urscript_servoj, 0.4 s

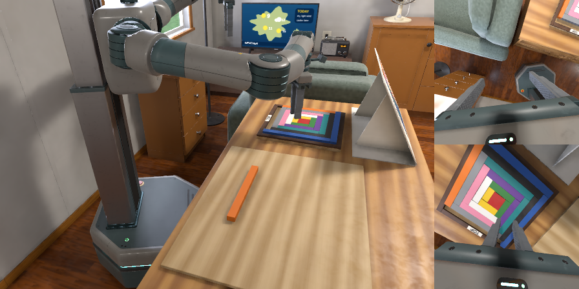R joints 83 33 -84 97 -97 92 62, 629 -155 86, 1 0 -100, 5 -100 1, 33. L joints 108 68 -79 125 112 -108 62, 433 361 293, 0 0 -100, 0 -100 0, 128. Torso joints 581. Base. Camera 275 -1203 595, 5 86 -51, 100 -7 -3
servoj([1.4500, 0.5710, -1.4705, 1.7012, -1.6857, 1.6134, 1.0762]) # right
rq_move(189) # right
servoj([1.8771, 1.1837, -1.3837, 2.1869, 1.9499, -1.8774, 1.0744]) # left
rq_move(0) # left
set_torso([0.581])
set_base([0.000, 0.000, 0.0000])

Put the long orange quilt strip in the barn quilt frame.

servoj([1.4275, 0.8412, -1.4591, 1.9570, -1.6639, 1.6065, 0.7829]) # right
servoj([1.8772, 1.1830, -1.3840, 2.1870, 1.9490, -1.8781, 1.0749]) # left
set_base([0.000, 0.000, 0.0001])
